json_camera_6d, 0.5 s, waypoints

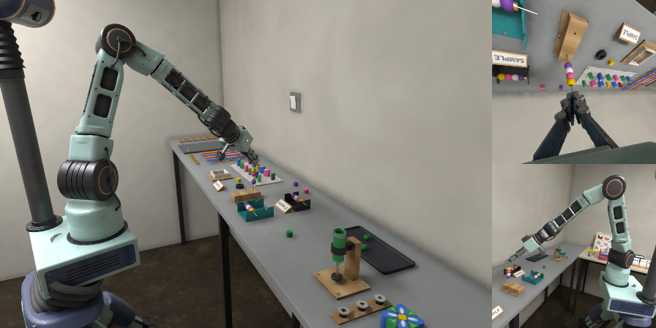R 32 -15 1257, 44 46 77, -81 -16 56, 1. Base. Camera 516, -3 -96 -30
{"arm": {"position": [0.032, -0.015, 1.257], "rotation": [-0.380, 0.874, -0.303, -0.814, -0.160, 0.559], "gripper": 0.001}, "base": [0.000, 0.000, 0.000]}

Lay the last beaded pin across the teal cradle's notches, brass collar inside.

{"arm": {"position": [0.034, -0.037, 1.249], "rotation": [-0.389, 0.872, -0.297, -0.808, -0.169, 0.564], "gripper": 0.000}, "base": [0.000, 0.000, 0.000]}
